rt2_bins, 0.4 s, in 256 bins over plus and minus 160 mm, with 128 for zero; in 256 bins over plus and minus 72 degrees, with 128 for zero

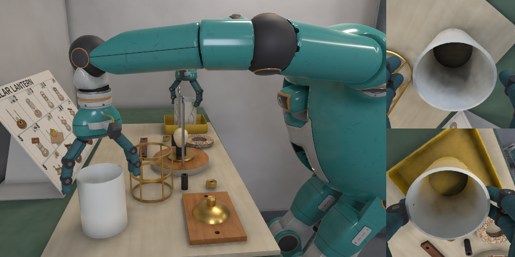R 439 -342 128, -1 0 -100, -87 49 0, 84, tips 0 -54 145, 12 46 147, -12 46 147. L 663 278 123, 0 0 -100, 86 50 -1, 120, tips 0 70 145, 12 -68 147, -12 -68 147. Base. Camera 549 830 403, -11 -94 -31, -99 11 1

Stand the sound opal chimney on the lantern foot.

0 128 128 128 128 128 128 111 128 111 129 128 143 130 128 141 129 128 128 128 128 128 128 61 128 117 128 128 138 128 128 137 128 128 128 128
